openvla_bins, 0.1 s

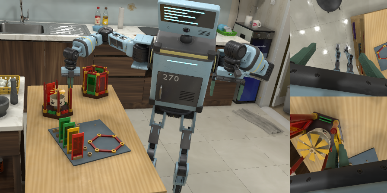R -465 -65 2106, -11 91 41, 95 -3 31, 5. L 356 -7 1508, -11 91 40, -98 -16 9, 110. Base. Camera 1025, 11 -91 -41

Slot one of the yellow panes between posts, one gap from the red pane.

128 130 129 128 128 129 0 128 128 128 128 128 128 255 128 128 128
